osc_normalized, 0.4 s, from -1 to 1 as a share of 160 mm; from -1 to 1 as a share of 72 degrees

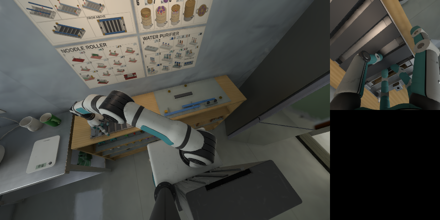R 466 520 831, -3 -12 -99, 1 99 -12, 29, tips 0 -24 147, 89 -29 145, 14 17 146, -13 17 147, -89 -29 145. Base. Camera 5 171 1631, 49 -15 -86, -30 -96 0

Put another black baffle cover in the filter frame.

[-0.015, -0.022, -0.021, 0.054, -0.019, 0.008, 0.82, 0.000, 0.000, 0.000, 0.000, 0.000, 0.000, 0.000, 0.000, 0.000, 0.000, 0.000, 0.000, 0.000, 0.000, 0.000, 0.000, 0.000, 0.000]
